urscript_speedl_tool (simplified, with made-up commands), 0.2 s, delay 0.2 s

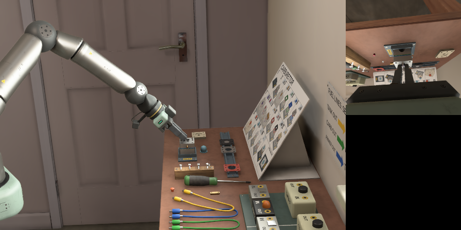R -5 772 1833, 67 74 0, 1 -1 100, 7. Base. Camera 845, -2 35 94, 100 5 0

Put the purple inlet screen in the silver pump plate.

speedl(in_tool([0.000, 0.000, 0.000, 0.01, 0.03, -0.01]), a=5)
rq_move(205)
set_base([0.000, 0.000, 0.00])
